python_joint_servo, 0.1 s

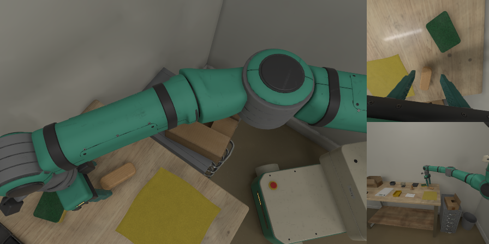R joints 26 87 -91 41 88 -98 -9, 800 -120 930, -18 -8 -98, 40 -92 0, 72. Camera 667 23 1572, -14 -37 -92, -98 17 8
arm.servo_j([0.460, 1.522, -1.593, 0.713, 1.528, -1.714, -0.154])
arm.gripper.move(0.072)

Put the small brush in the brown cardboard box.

arm.servo_j([0.463, 1.522, -1.593, 0.714, 1.527, -1.713, -0.151])
